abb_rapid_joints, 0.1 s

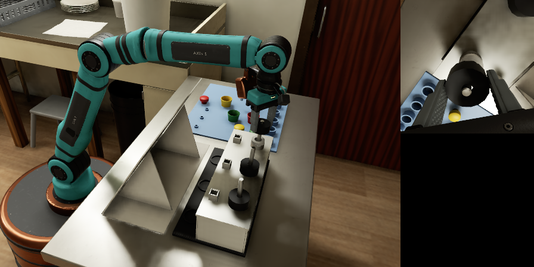R joints 2 20 65 0 95 -142, 854 -29 188, 0 0 -100, -64 -77 0, 53. Base. Camera 913 -887 748, -23 78 -58, 95 31 3
MoveAbsJ [2.0,20.1,64.7,-0.2,95.0,-142.4], vmax, fine, tool0;
g_MoveTo 52.6;
Set_base [0.0,0.0,0.0];

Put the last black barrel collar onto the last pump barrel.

MoveAbsJ [2.6,19.5,68.6,-0.2,91.7,-142.9], vmax, fine, tool0;
g_MoveTo 42.9;
